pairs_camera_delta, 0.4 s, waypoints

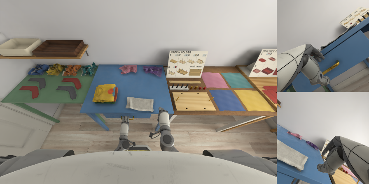R 162 159 719, 2 -8 100, 11 -99 -8, 21, tips 14 25 134, 16 77 135, 7 47 80, -11 43 71. L -99 275 851, 0 -13 99, 0 99 13, 64, tips 12 -11 134, 25 -93 136, 6 -90 135, -11 -91 131. Base. Head 0 54. Camera 1577, 0 -59 -81

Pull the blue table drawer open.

R: position x=+0 y=+0 z=+0 grip=+1 thumb thumb_x=+0 thumb_y=+0 thumb_z=+0 index index_x=+1 index_y=+0 index_z=+0 middle middle_x=+0 middle_y=+0 middle_z=+0 ring ring_x=+0 ring_y=+1 ring_z=-1 | L: position x=-1 y=-2 z=+6 rotation rx=-0.6 ry=+0.0 rz=+0.0 grip=-12 thumb thumb_x=+1 thumb_y=-6 thumb_z=+0 index index_x=+0 index_y=+7 index_z=+0 middle middle_x=+0 middle_y=+6 middle_z=+0 ring ring_x=+0 ring_y=+6 ring_z=+0 | base forward=+0 left=+0 turn_left=+0.0
